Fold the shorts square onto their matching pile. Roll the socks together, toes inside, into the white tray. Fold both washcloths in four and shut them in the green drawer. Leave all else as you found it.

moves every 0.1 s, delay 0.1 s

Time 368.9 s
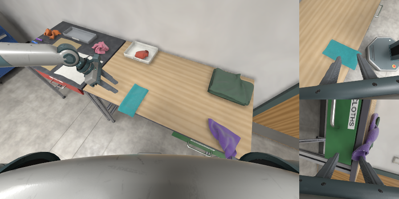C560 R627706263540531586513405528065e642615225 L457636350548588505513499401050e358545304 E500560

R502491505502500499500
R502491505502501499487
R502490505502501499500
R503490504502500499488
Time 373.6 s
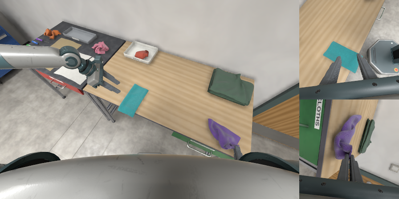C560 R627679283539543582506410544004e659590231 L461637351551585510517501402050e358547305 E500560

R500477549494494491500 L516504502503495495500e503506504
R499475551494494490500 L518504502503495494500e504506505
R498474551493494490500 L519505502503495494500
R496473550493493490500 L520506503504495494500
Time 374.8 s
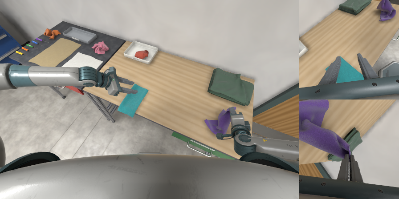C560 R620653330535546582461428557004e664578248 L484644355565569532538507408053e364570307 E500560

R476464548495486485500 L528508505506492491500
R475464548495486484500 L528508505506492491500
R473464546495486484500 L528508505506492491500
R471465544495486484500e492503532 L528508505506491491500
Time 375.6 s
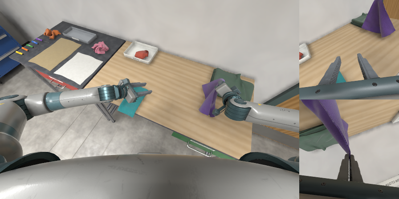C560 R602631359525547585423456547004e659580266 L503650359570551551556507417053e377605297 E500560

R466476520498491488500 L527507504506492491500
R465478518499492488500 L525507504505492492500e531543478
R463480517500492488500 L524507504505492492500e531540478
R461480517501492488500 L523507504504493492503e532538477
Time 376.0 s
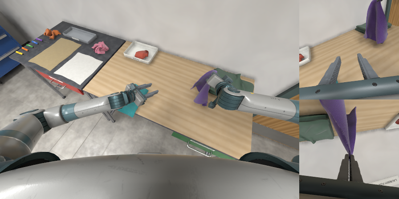C560 R590624367523545586414469539004e653584278 L512653361569541560563506423053e387620290 E500560

R460480517501492488500 L523507503504493493500e533537476
R460480517501492488500 L522506503504494493500
R460480517501493489500 L521505503504494494500
R461481516500493489500 L519505503504494494500
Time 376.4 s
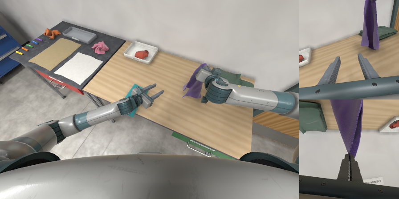C560 R577617373521542589407481531004e644588290 L520655363568532566569504428056e398631282 E500560

R462482516500493490500 L517505502504494494500
R464484515500493490500 L516504502503495495500
R467485514501494491500 L514503501503496495500
R470486512501495492500 L512503502503496496500
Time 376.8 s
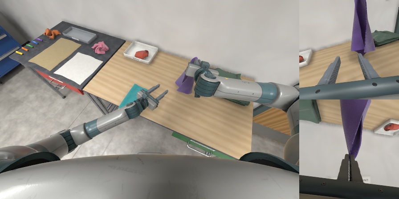C560 R565612379519539590403492524004e635589302 L526657364565526571573502432056e408639274 E500560

R474488510501495494500 L510502501502497497500
R478490509500496495500e483495519 L508502500501497497500
R484493506500497496500e488495514 L505501500501498498500
R488495504500498497500 L504501499
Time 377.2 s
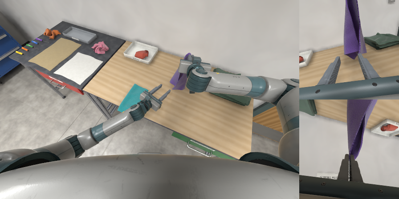C560 R557609382517538591402499519004e629588308 L530658364564522574576500434056e414643269 E500560

R493497501
hold
hold
hold
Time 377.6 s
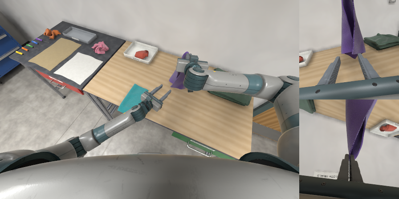C560 R555609383517538591402500518004e628588310 L530659364564521574576500435056e415644268 E500560

hold
hold
R499498499
hold
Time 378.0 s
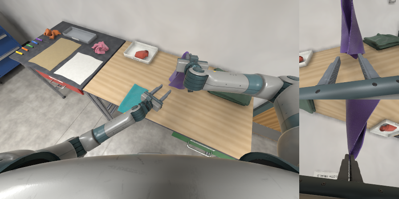C560 R555609383517538591402500518004e628588310 L530659364564521574576500435056e415644268 E500560

hold
hold
hold
hold
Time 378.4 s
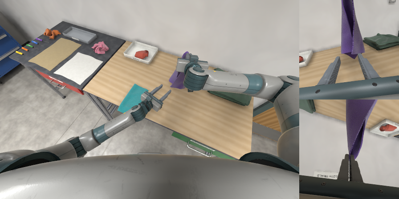C560 R555608383517538591402500518004e628588310 L530659364564521574576500435056e415644268 E500560

hold
hold
hold
hold
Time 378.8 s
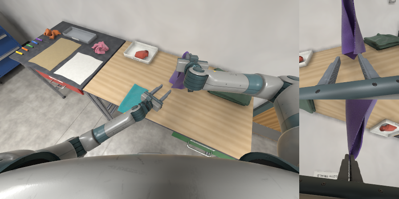C560 R555608383517538591402500518004e628588310 L530659364564521574576500435056e415644268 E500560

hold
hold
hold
hold
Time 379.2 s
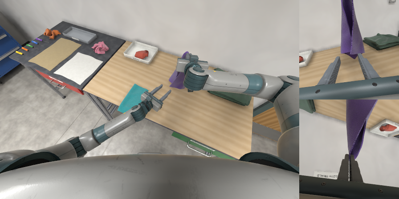C560 R555608383517538591402500518004e628588310 L530659364564521574576500435056e415644268 E500560

hold
hold
hold
hold
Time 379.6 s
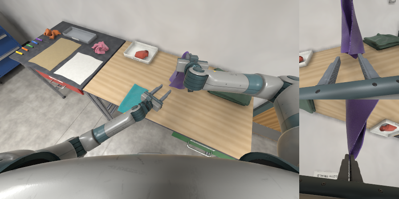C560 R555608383517538591402500518004e628588310 L530659364564521574576500435056e415644268 E500560

hold
hold
hold
hold
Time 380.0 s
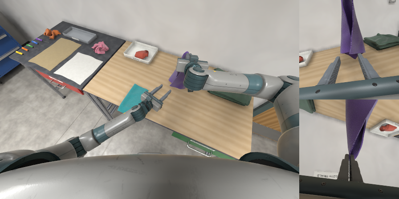C560 R555608383517538591402500518004e628588310 L530659364564521574576500435056e415644268 E500560

hold
hold
hold
hold
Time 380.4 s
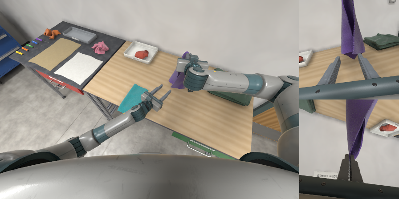C560 R555608383517538591402500518004e628588310 L530659364564521574576500435056e415644268 E500560

hold
L499498499500502500500
L500498499500504500497
L500497500499508501500
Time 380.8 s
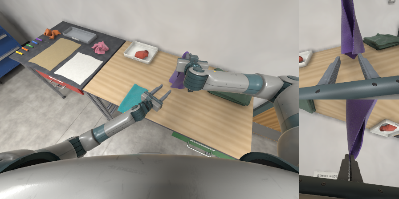C560 R555608383517538591402500518004e627588310 L530658364565522573575500434053e414643270 E500560

L500496500499512502496
L500496500498516503500
L501496500498519504496
L501495500497521505500
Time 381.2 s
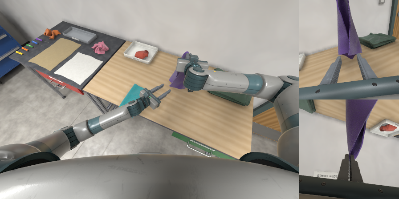C560 R555608383517538591402500518004e628588310 L531657364577525559561501420045e405634284 E500560

L501495500497522505497
L501495500497522505500
L501495500497522505496
L500495501497520505500
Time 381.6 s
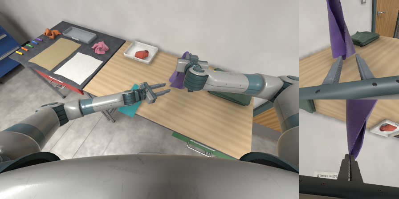C560 R555608383517538591402500518004e628588309 L532656364586530540542502409038e398614306 E500560

L501496502497518504500
L501497501497515504500
L503497501498511503496
L506499501499508503500
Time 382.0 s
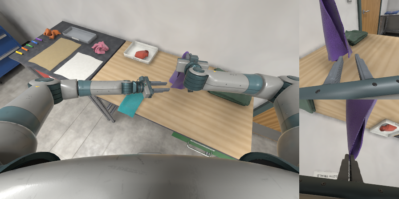C560 R555608383517538591402500518004e628588309 L532655365591535523525500403034e399596321 E500560

R499498498 L510501501
L515504502500503502500
L519506501500502501500
L521508502500502501500
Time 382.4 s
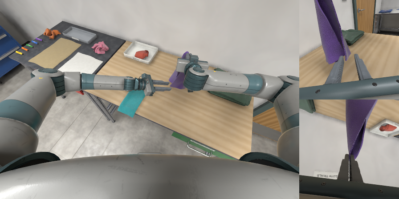C560 R555608383517538591402500518004e628588309 L537656366591537519520500402034e405593325 E500560

L521508501500502501496
L518506501
L513504501
L508502500
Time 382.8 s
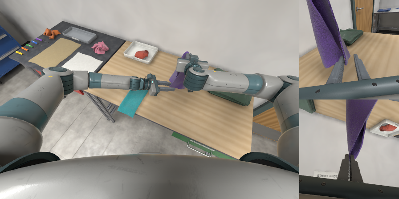C560 R555608382517538591402500518004e627588309 L543659367591538517518500402030e412594327 E500560

hold
hold
L499499499500500500491
hold
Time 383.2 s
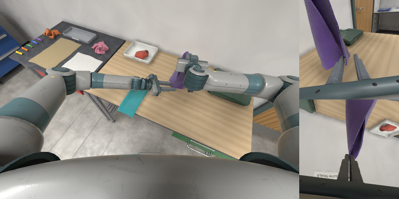C560 R555608383517538591402500518004e627588309 L544660367591538517518500402022e413594328 E500560

hold
hold
L500499499500500500487
hold
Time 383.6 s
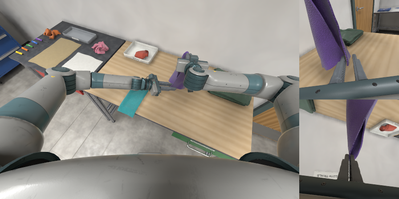C560 R555608383517538591402500518004e627588309 L544660367591538517518500402006e413594328 E500560

L500499499500500500495
hold
hold
hold
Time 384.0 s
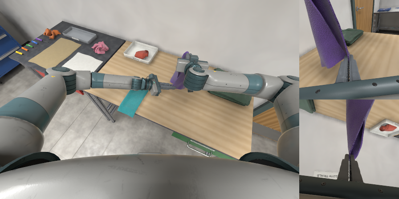C560 R555608383517538591402500518004e627588309 L544660367591538517518500402003e413594328 E500560

hold
hold
hold
hold
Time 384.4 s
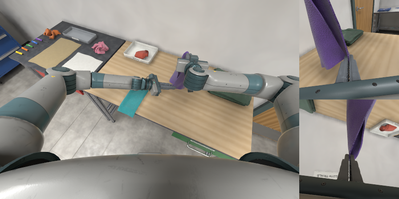C560 R555608383517538591402500518004e627588309 L544660367591538517518500402003e413594328 E500560

hold
hold
hold
hold
hold
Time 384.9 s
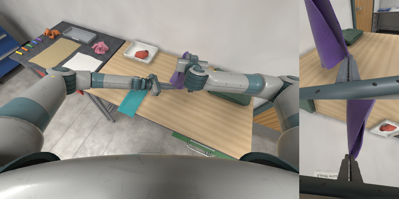C560 R555608383517538591402500518004e627588309 L544660367591538517518500402003e413594328 E500560

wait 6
L499498499
hold
R499499499499500500500 L498498497500499501500
R498498498 L497497496
R498497498497501500500 L495496494499498503500
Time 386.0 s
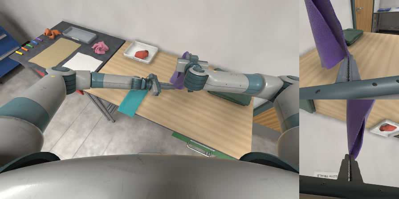C560 R555608383517538591402500518004e627588310 L544659366591538517519500402003e412594328 E500560

R497497497496501500500 L493494492499497504500
R496497498495501501500 L491493489499495505500
R496497497493502501500 L489492486498494507500
R496496497492502502500 L488490484498493508500
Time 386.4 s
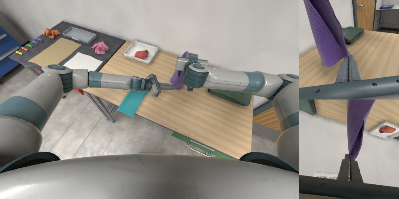C560 R554608382518544588402500519004e626587312 L542657364587544521524500403003e409591328 E500560

R495496496491502502500 L487488483497493509500
R494496496490502502500 L486488481497493509500e493477508
R494497496490502502500 L486487480497492510500e496475509
R494497496490503502500 L485487481496492510500e498476509
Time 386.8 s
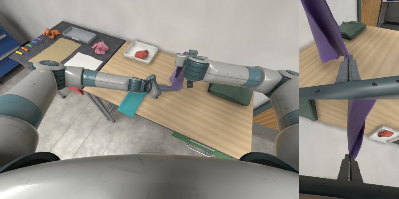C560 R553607381518552583402500521004e623585315 L538654359581552526531500405003e406584330 E500560

R494498496490503502500 L485487481496492510500e501477509
R493498496490503502500 L486487480496492510500e502479509
R493499496489502502500 L486487480496492510500
R493500495489502503500e490492510 L486487480495492510500
